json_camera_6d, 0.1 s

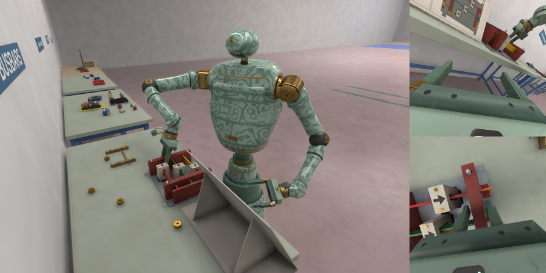R -209 119 1174, -27 93 25, -50 -36 78, 37. L 230 270 1062, -100 10 1, -6 -70 71, 110. Base. Camera 1532, -2 -90 -43
{"right": {"position": [-0.209, 0.119, 1.174], "rotation": [-0.820, -0.087, -0.566, -0.503, -0.363, 0.784], "gripper": 0.037}, "left": {"position": [0.230, 0.270, 1.062], "rotation": [-0.076, -0.707, -0.703, -0.064, -0.700, 0.711], "gripper": 0.110}, "base": [0.000, 0.000, 0.000]}

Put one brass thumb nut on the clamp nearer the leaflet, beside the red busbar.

{"right": {"position": [-0.210, 0.107, 1.168], "rotation": [-0.820, -0.086, -0.566, -0.503, -0.363, 0.785], "gripper": 0.037}, "left": {"position": [0.230, 0.270, 1.062], "rotation": [-0.075, -0.707, -0.703, -0.064, -0.700, 0.711], "gripper": 0.110}, "base": [0.000, 0.000, 0.000]}
